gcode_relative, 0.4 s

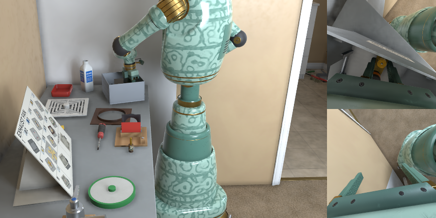R 12 -276 799, -29 -20 -94, -1 98 -21, 110. L 351 -59 819, -6 -6 -100, -77 64 1, 32. Base. Camera -426 1743 1579, 28 -87 -41, -95 -32 2

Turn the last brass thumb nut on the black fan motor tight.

T2 G91 G1 X-0.3 Y0.3 Z-0.4 A0.2 B0.0 C0.2 S21.5
